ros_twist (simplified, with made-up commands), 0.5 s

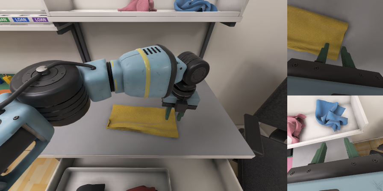R 690 -231 575, 71 0 -71, 0 -100 0, 50. L 526 -113 158, -1 6 -100, -9 -99 -6, 35. Base. Head 0 42. Camera 242 0 523, 74 0 -67, 0 -100 0

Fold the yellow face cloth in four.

right_twist: {linear: {x: 0.000, y: 0.000, z: 0.000}, angular: {x: 0.00, y: 0.00, z: 0.00}}
right_gripper: {position: 0.050}
left_twist: {linear: {x: -0.002, y: -0.006, z: -0.033}, angular: {x: 0.00, y: -0.02, z: 0.06}}
left_gripper: {position: 0.035}
cmd_vel: {linear: {x: 0.000, y: 0.000}, angular: {z: 0.000}}
head: {pan: 0.00, tilt: 0.00}
